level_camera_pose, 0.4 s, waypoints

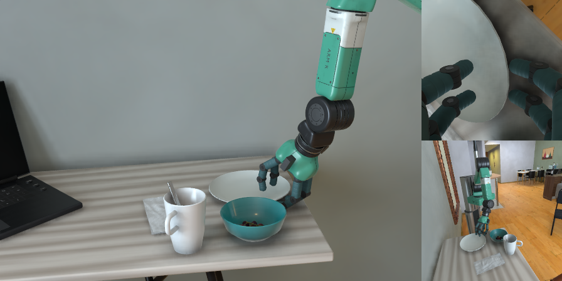R 130 556 1168, -38 85 37, 60 53 -60, 36, tips 19 -26 147, 18 26 146, -18 26 146, -18 -26 146. Camera 1334, -1 34 94, 100 4 0
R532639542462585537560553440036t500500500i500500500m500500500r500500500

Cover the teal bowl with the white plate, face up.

R532640542462585537560553440021t500509500i500493500m500493500r500509500
